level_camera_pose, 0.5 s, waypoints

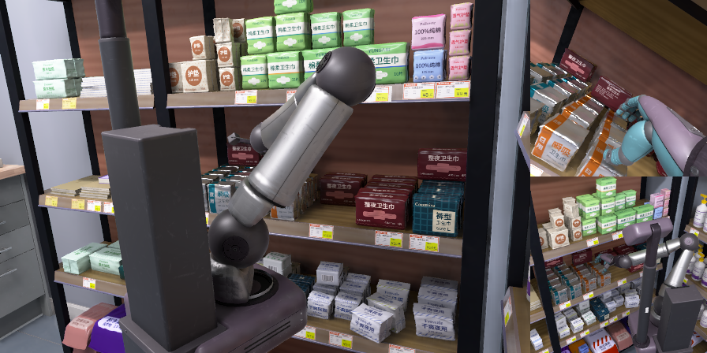R 21 297 1224, 3 88 47, 35 -45 83, 69, tips 15 5 125, 21 89 126, 4 89 125, -13 89 122, -28 91 109. Base. Camera 1330, -2 25 97, 100 7 0
R505574556503588547535455583069t500500500i500500500m500500500r500500500l500500500 B500500500

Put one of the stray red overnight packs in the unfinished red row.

R511562582481575563537446575069t500499500
